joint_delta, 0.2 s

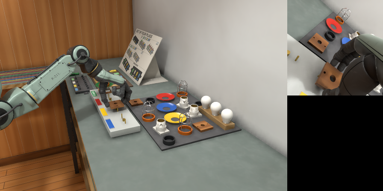R joints -35 -7 124 -16 -80 19, 457 218 70, 5 -2 -100, 97 22 4, 54, tips 20 19 149, 31 92 150, 8 92 150, -13 52 68. Torso joints 668. Base. Camera 419 -762 512, 15 91 -39, 98 -17 -3

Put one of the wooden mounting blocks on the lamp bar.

R500497493500510503485t501508499i500496499m500497499r500500500 B500500500
